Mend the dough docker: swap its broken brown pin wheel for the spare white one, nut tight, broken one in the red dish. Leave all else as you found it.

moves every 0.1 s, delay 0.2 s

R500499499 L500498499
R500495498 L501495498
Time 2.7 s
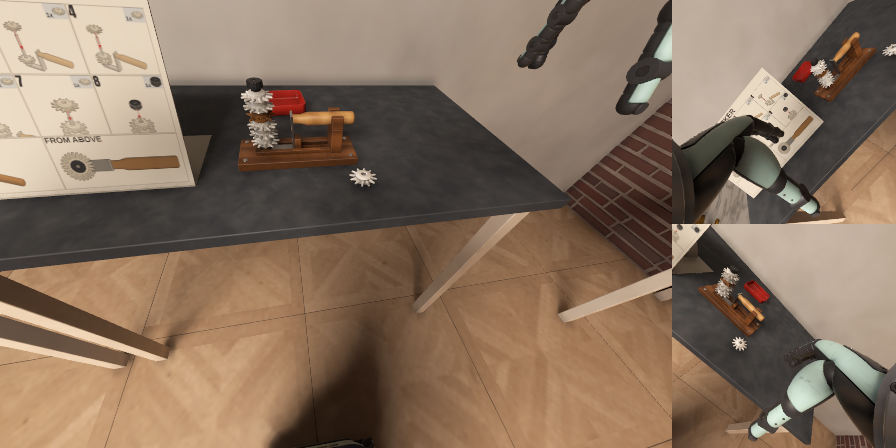C550 R549512303500600500487500599081t513490603i518589604m503590605e614502254 L423516285500600500513500401081t513510603i518411604m503410605e377516228

R501489496501500500500e499493501 L501489497501500500500e501489495
R501482496e500486499 L501482496e501479489
R501476495e499478496 L501475494e502473489
R501473496501500500500e498477497 L501473495501500500500e503473493
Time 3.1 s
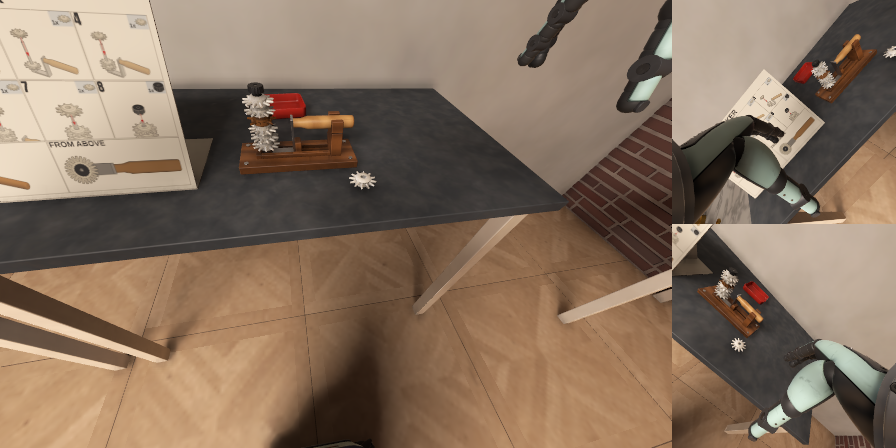C549 R548512304500600501487499599081t513490603i518589604m503590605e613503255 L423516287500600501513501401081t513510603i518411604m503410605e377515227

R500474498e498476497 L501474499e503474495
R500479500e499477496 L500479501e502475494
R500481501e499477495 L500481500e502476493
R500480500e499478495 L500480499e502477494
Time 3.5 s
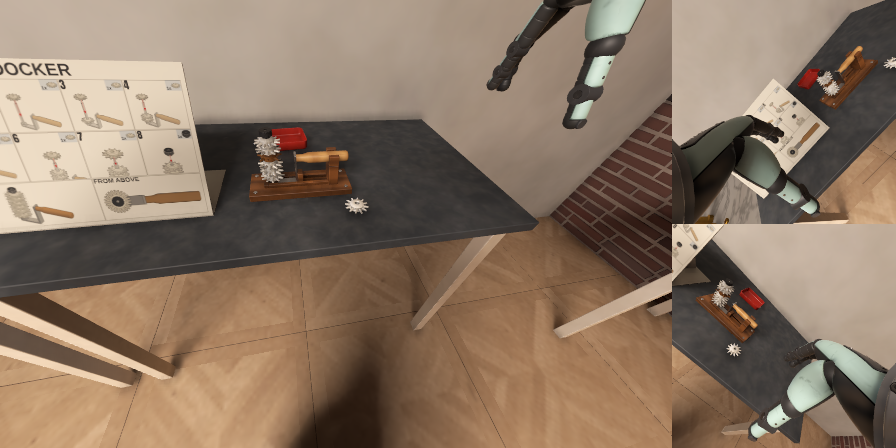C545 R547516312500600502486498599081t513490603i518589604m503590605e612506262 L421520295500600501513501401081t513510603i518411604m503410605e377517231

R501480499e499479496 L500480499e502478495
R501481499e499479496 L501480499e502478496
R500481499e499478496 L501480499e502477496
R500480500e498477496 L500480500e503476496
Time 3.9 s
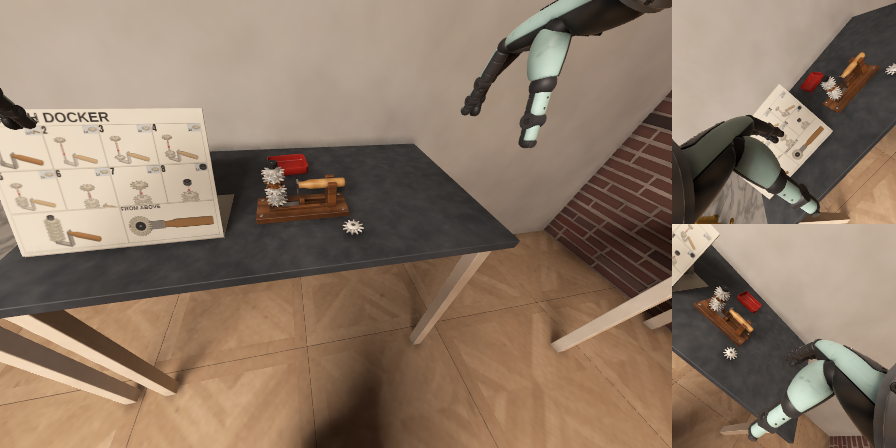C541 R546520320500600502486498599081t513490603i518589604m503590605e610509267 L420524302500600501514501401081t513510603i518411604m503410605e377519235

R500481500e498478497 L500481500e503477496
R500481500500500500500e498479498 L500481500500500500500e503478497
R500480501e498478497 L500481501e503477497
R500482501e498479498 L500482501e503478497
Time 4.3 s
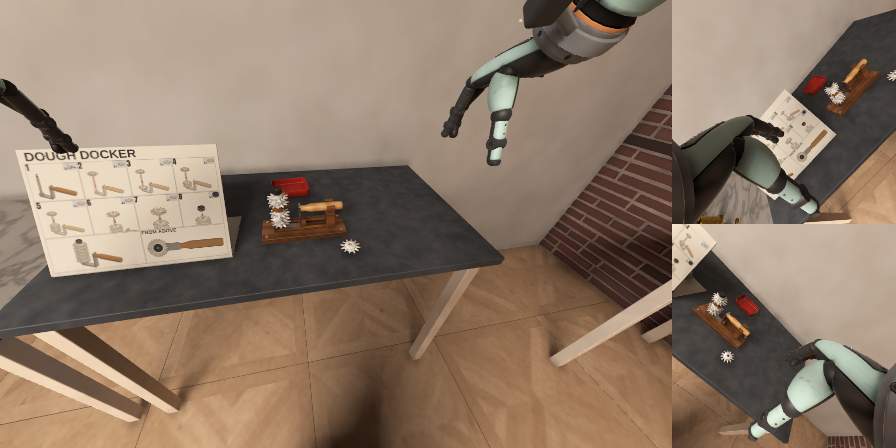C538 R545525328500600501486499599081t513490603i518589604m503590605e609512273 L419528309500600501514501401081t513510603i518411604m503410605e377522240

R500487501499500500500e499481498 L500487500499500500500e502480497
R500493501e499489500 L500493501e501487498
R500498501 L500498501
hold
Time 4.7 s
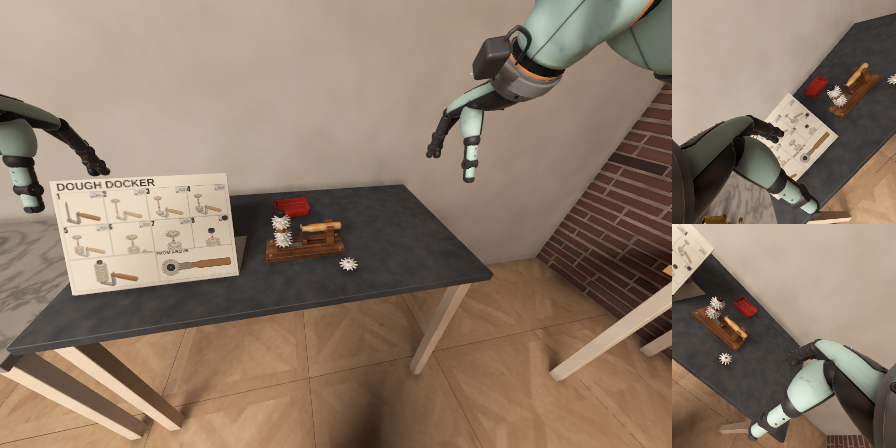C535 R544531335500600500486500599081t513490603i518589604m503590605e608515278 L418534317500600500514500401081t513510603i518411604m503410605e377524244

hold
hold
hold
B502501500
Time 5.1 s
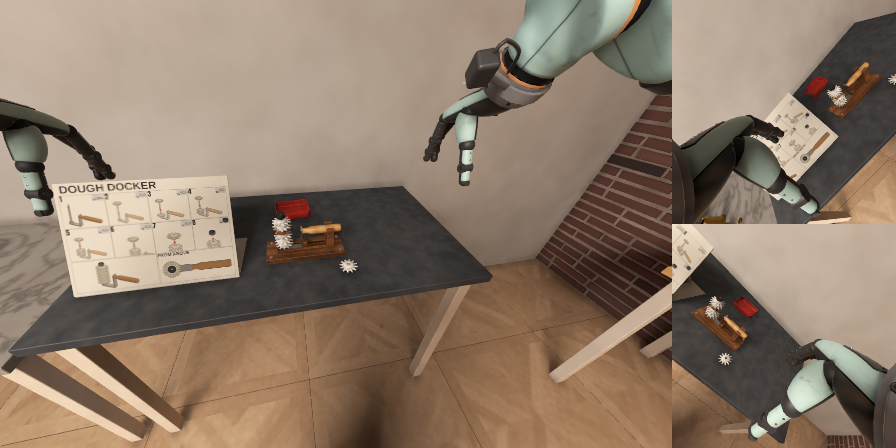C535 R544531335500600500486500599081t513490603i518589604m503590605e608515278 L418534317500600500514500401081t513510603i518411604m503410605e377524244

B508503500
B518507500
B529511500
B539515500
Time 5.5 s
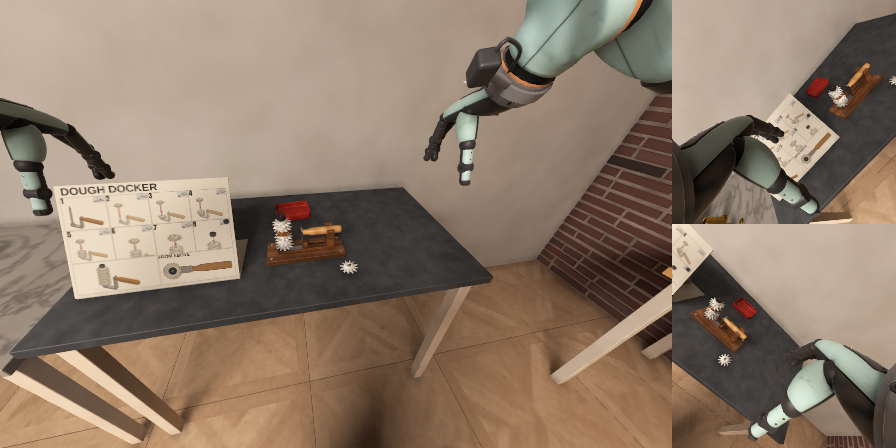C535 R543530336500600501486499599081t513490603i518589604m503590605e606515281 L418534317500600500514500401081t513510603i518411604m503410605e375524246

B547518499
B553519499
B556521500
B557522500
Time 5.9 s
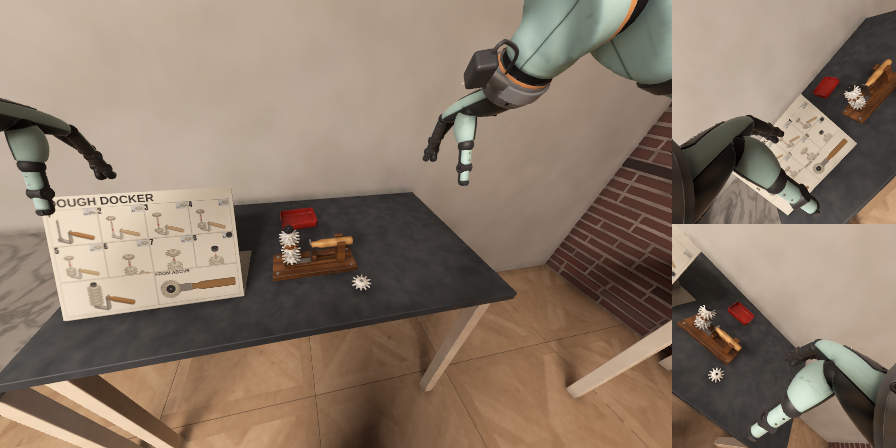C535 R544531336500600500486500599081t513490603i518589604m503590605e607515279 L418534317500600500514500401081t513510603i518411604m503410605e377524245

B557521499
B555520499
B550519500
B543517500
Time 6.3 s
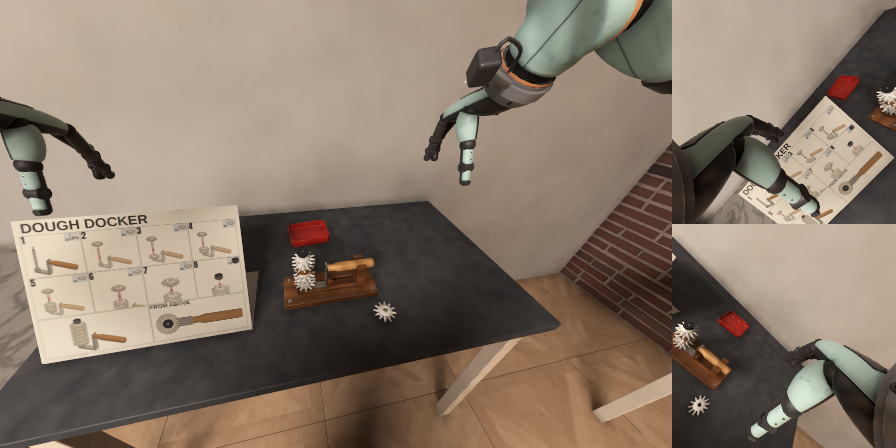C535 R544530335500600500486500599081t513490603i518589604m503590605e608515278 L418534316500600500514500401081t513510603i518411604m503410605e377524244

B534513500
B524509500
B513505500
hold
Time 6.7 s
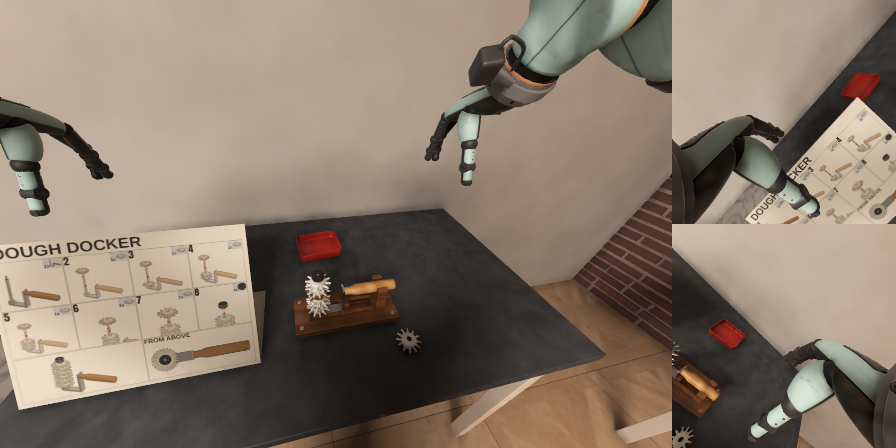C535 R544530334501600500486500599081t513490603i518589604m503590605e609515276 L418534316501600500514499401081t513510603i518411604m503410605e377524242

hold
R502499498
hold
hold
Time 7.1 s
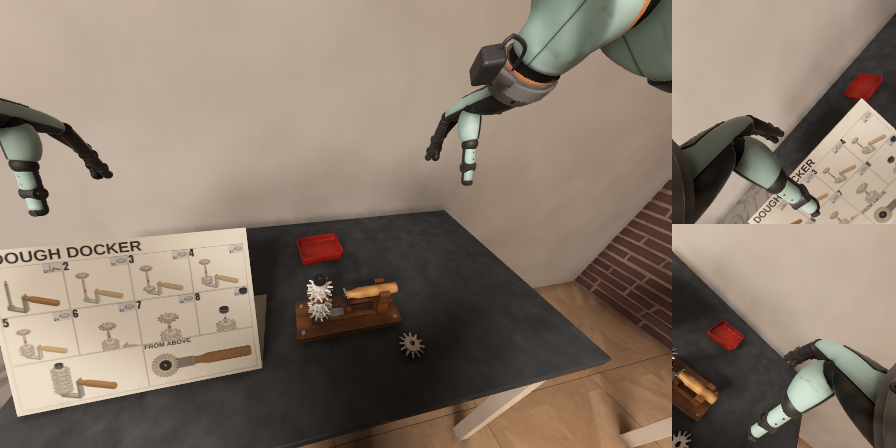C535 R544530335500600501486499599081t513490603i518589604m503590605e607515279 L418534316500600500514500401081t513510603i518411604m503410605e376524244

hold
hold
hold
hold
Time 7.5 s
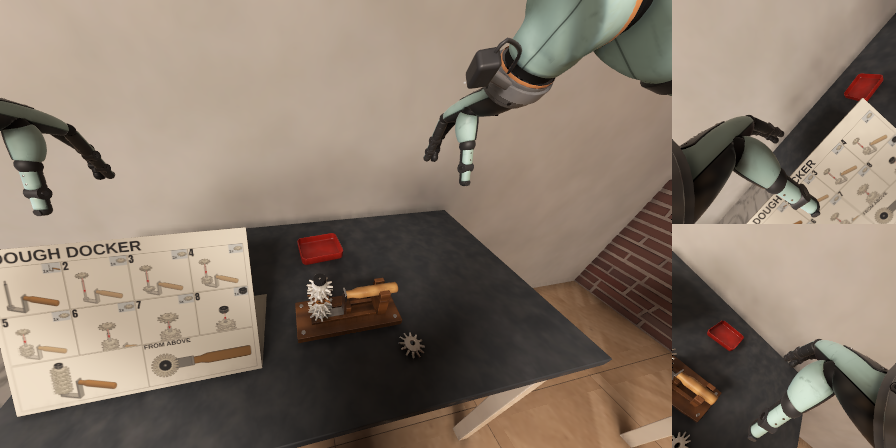C535 R544531335500600500486500599081t513490603i518589604m503590605e608515278 L418534316500600500514500401081t513510603i518411604m503410605e377524244

hold
B503500500
B513500500
B525500500
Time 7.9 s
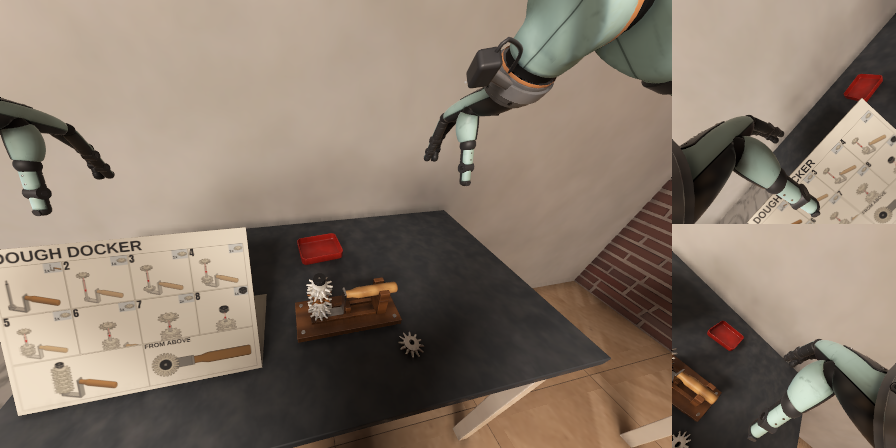C535 R544530335500600501486500599081t513490603i518589604m503590605e607515279 L418534317500600500514500401081t513510603i518411604m503410605e376524245

B528500500
B522500500
hold
hold
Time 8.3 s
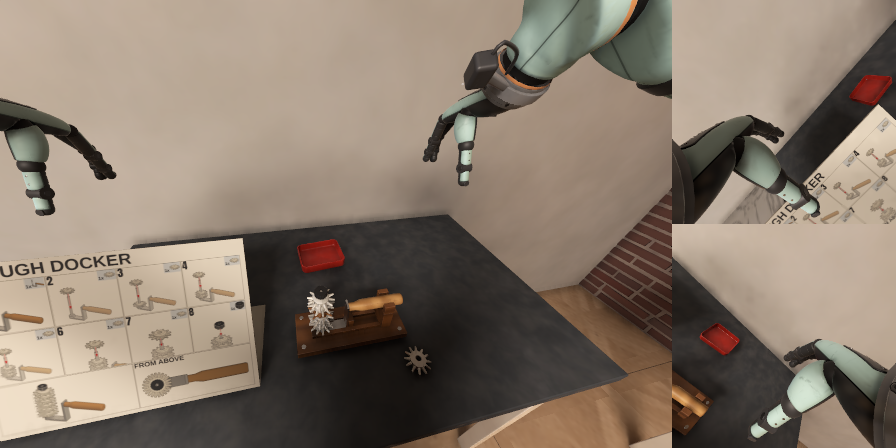C535 R544531335500600499486501599081t513490603i518589604m503590605e608515276 L418535317500600499514499401081t513510603i518411604m503410605e377524242

hold
hold
hold
hold
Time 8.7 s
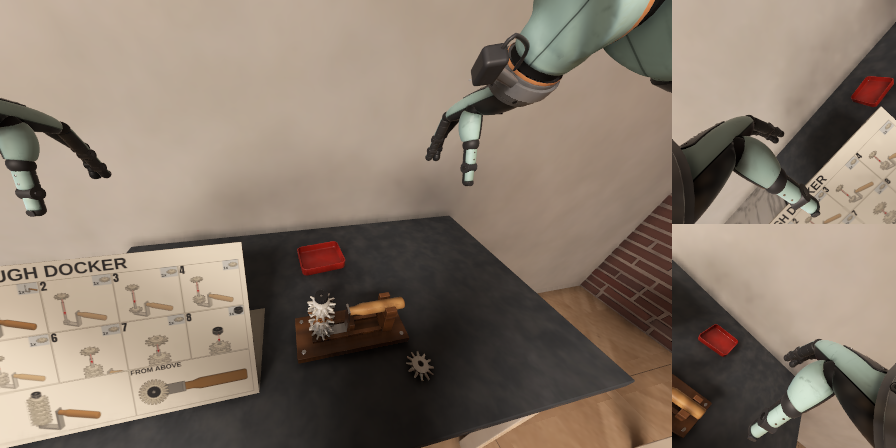C535 R544530335500600501486499599081t513490603i518589604m503590605e608515280 L418533316500600501514501401081t513510603i518411604m503410605e376524246

hold
hold
hold
hold
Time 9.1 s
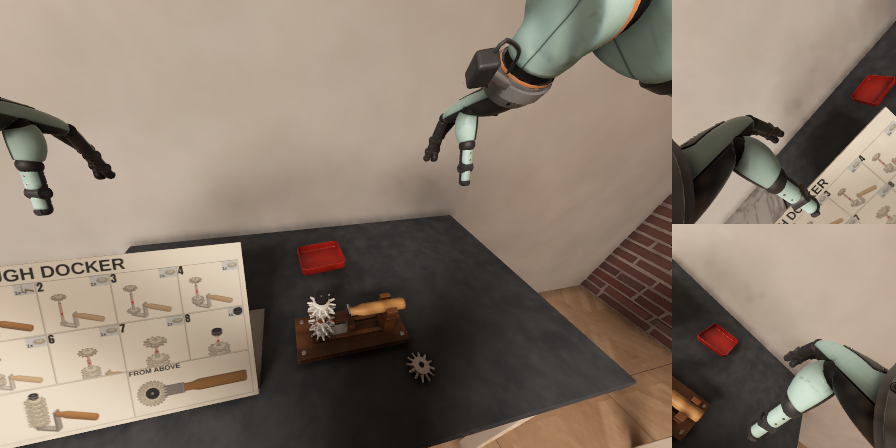C535 R544531335500600500486500599081t513490603i518589604m503590605e608515277 L418534316500600500514499401081t513510603i518411604m503410605e377524243

R500499499
R498501501499500501500
R495502499498499503500
R490503494496498505500
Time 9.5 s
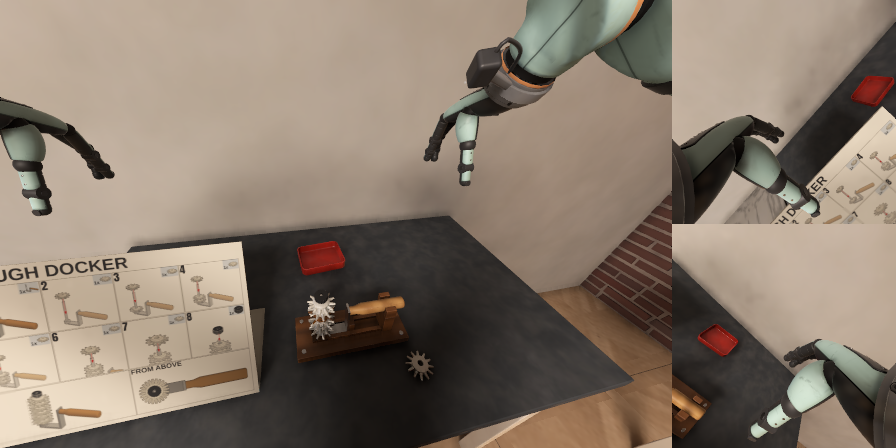C535 R543531335500600500486500599081t513490603i518589604m503590605e607515278 L418534317500600500514500401081t513510603i518411604m503410605e377524244

R485504490494498508500e498501503
R480506488492498511500e498501503
R476507486489498514500e498504505
R472506483486498517500e498505506
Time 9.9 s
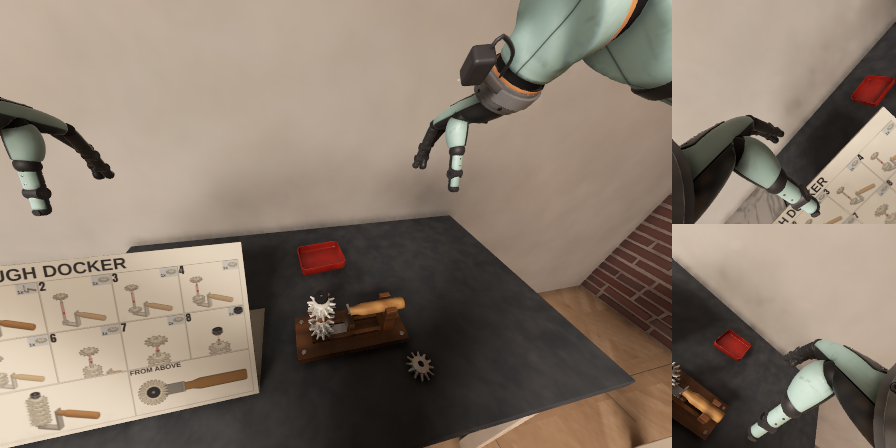C535 R536533332488599491483507598081t513490603i518589604m503590605e607516279 L418534316500600500514500401081t513510603i518411604m503410605e377524244

R468504480483498520500e498505506
R466501476479499523500e498507507
R464497473475501525500e498509508
R463491471471503526500e497508508
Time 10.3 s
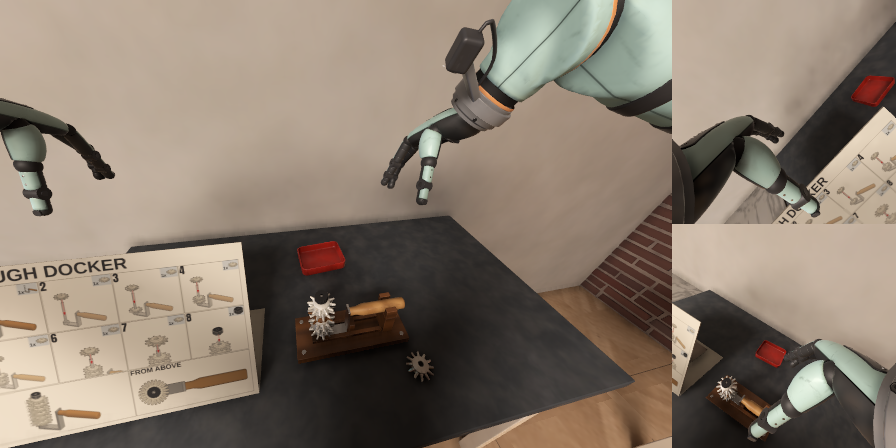C535 R521536322461586466475526593081t513490603i518589604m503590605e606518282 L418534317500600500514500401081t513510603i518411604m503410605e377524244

R464484472467505527500e497510509
R466476475462507528500e498510508
R470470479458508528500e497511509
R474464487453510527500e498515510
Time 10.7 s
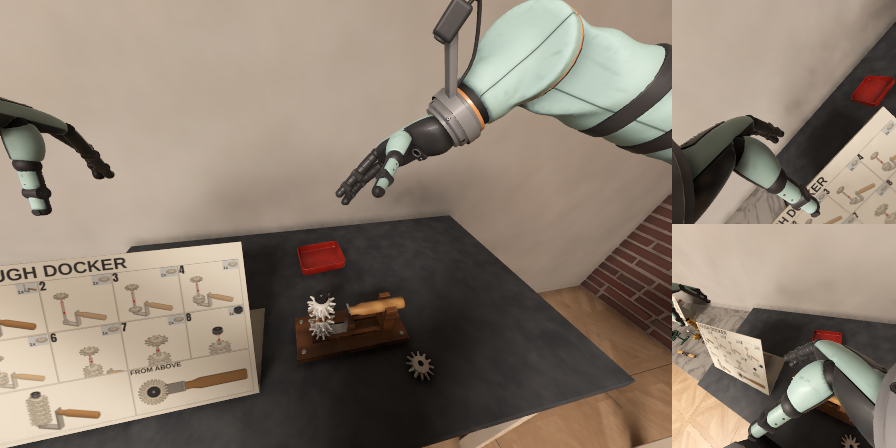C535 R504528309431538438465557574081t513490603i518589604m503590605e605521285 L418534316500600500514500401081t513510603i518411604m503410605e377524244

R480461497447511525500e498514509
R485461509443512524500e498515509
R490464521440513522500e498516509
R495471532437512519500e499516508
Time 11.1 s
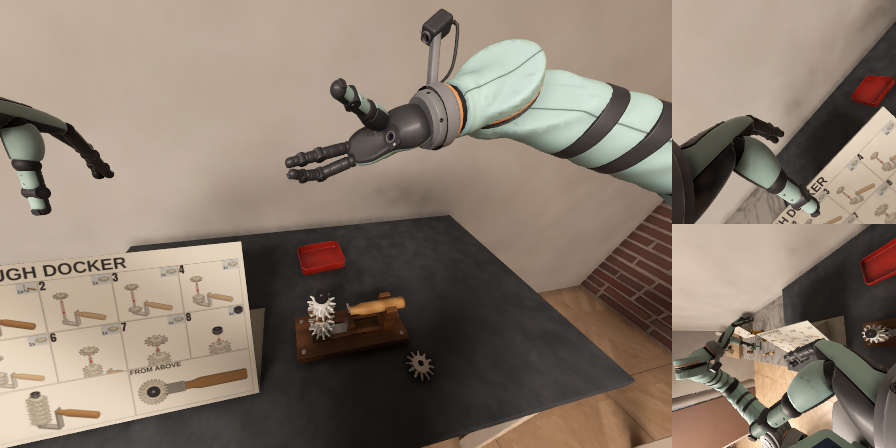C535 R493509308421462452446580525081t513490603i518589604m503590605e604526288 L418534316500600500514500401081t513510603i518411604m503410605e377524244

R499481542434512517500e496513508
R502494548432512515500e498514506
R504508550431512513500e497514508
R505520548431512510500
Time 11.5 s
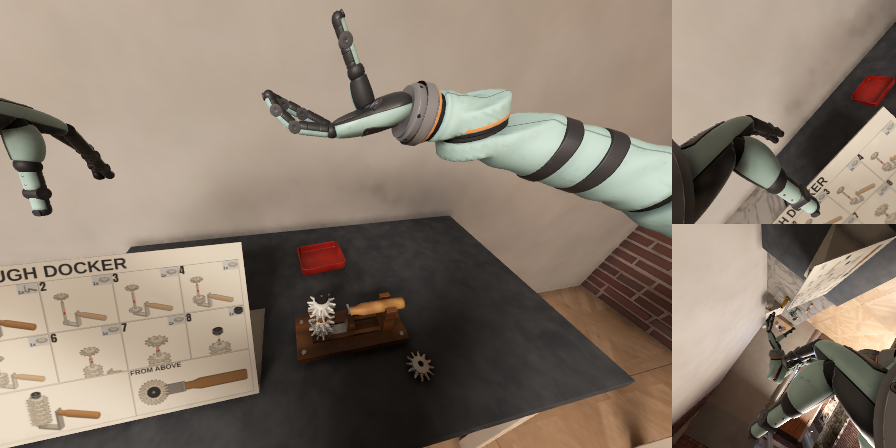C535 R493500329434430526426556464081t513490603i518589604m503590605e603531291 L418534316500600500514500401081t513510603i518411604m503410605e377524244

R505530542432512508500
R505537533433512506500
R506541521435513504500e494502505
R506541508439514501500e493503506
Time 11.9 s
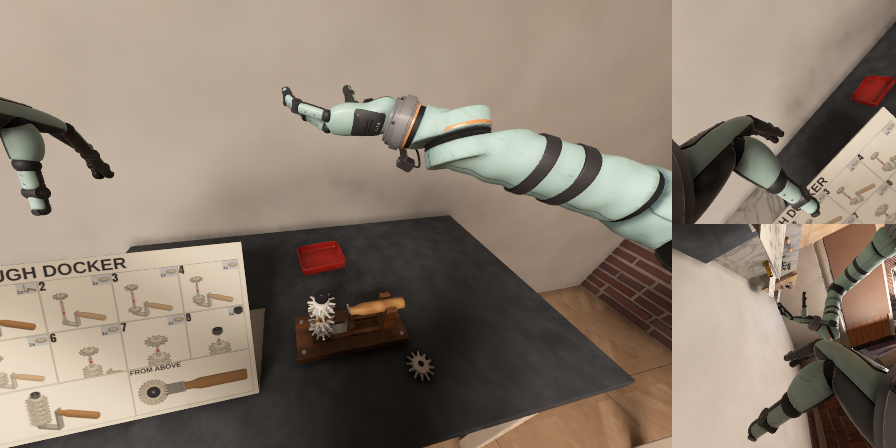C535 R495514350451486586414495450081t513490603i518589604m503590605e602534293 L418534316500600500514500401081t513510603i518411604m503410605e377524244

R506538495443513498500e492497505
R507532484449512496500e493493503
R508528477454511494500e494495503
R509521473459510493500e494493503
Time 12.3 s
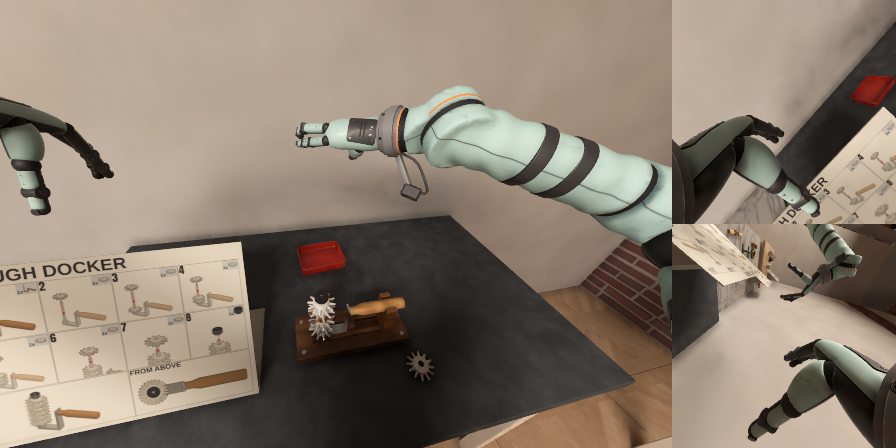C535 R498534349469561573407466488081t513490603i518589604m503590605e599533295 L418534316500600500514500401081t513510603i518411604m503410605e377524244

R509516471465508492500e493494504
R509512471469507491500e493496504
R510508472474506491500e493495502 Le501499501
R509505475479504492500e494495502
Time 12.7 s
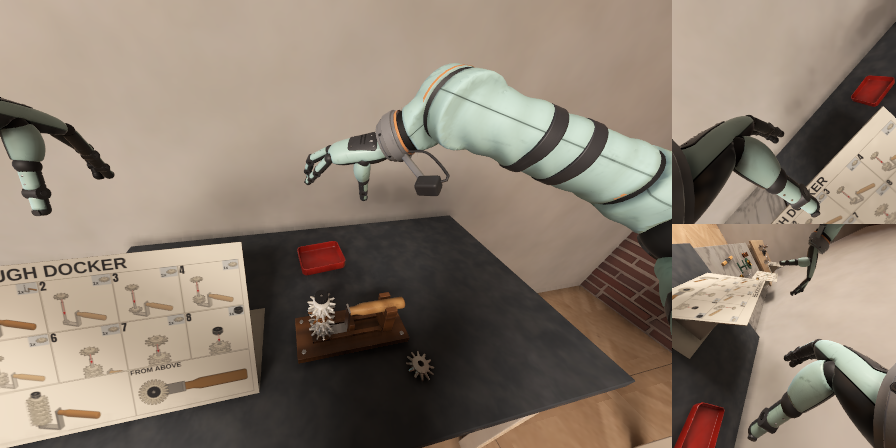C535 R503545336485594531404479517081t513490603i518589604m503590605e597531296 L418534317500600500514500401081t513510603i518411604m503410605e377524244

R509503479483503493500e495497502 Le500503503
R508500483487503494500e496496501
R506500487490502495500e496499502
R503499491494501496500e496499502
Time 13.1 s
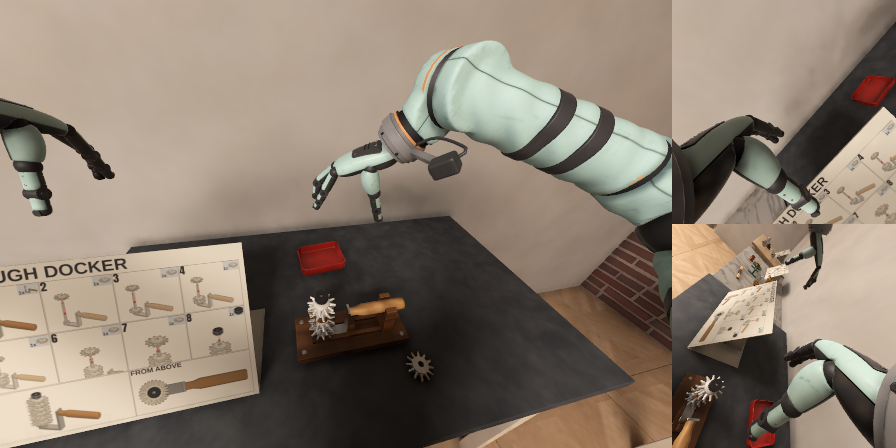C535 R507547325497600506404495527081t513490603i518589604m503590605e596529296 L418534316500600500514500401081t513510603i518411604m503410605e377524244

R502499495e497501502
Re499501501
hold
hold
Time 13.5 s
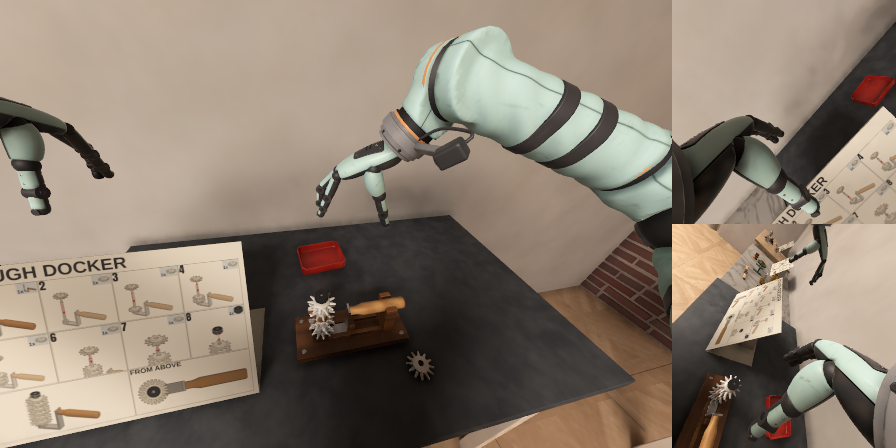C535 R508546323500600500404500528081t513490603i518589604m503590605e595528296 L418534316500600500514500401081t513510603i518411604m503410605e377524244

hold
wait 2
R501498499
hold
R501498498
